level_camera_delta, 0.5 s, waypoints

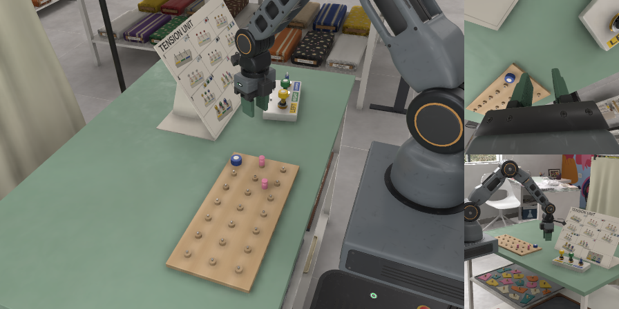R 36 588 913, 0 100 0, 78 0 62, 36. Base. Camera 701, -3 63 77, 100 4 0

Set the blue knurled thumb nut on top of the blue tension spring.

R452535407499427500500 B500500500
